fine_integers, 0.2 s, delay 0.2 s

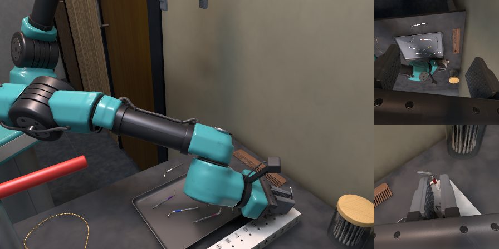R 977 52 55, 78 49 -38, 53 -85 0, 13. L 623 250 409, 5 -5 -100, 71 71 0, 94. Camera 992 -433 530, -40 75 -53, 88 47 0
97687,5208,5516,-22960,-6491,-15299,1341,62254,24963,40939,11736,28452,-435,9400

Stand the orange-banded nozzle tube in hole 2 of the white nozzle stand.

97027,4607,6027,-22979,-6794,-15388,1341,62913,24047,39494,11433,28605,-383,5482
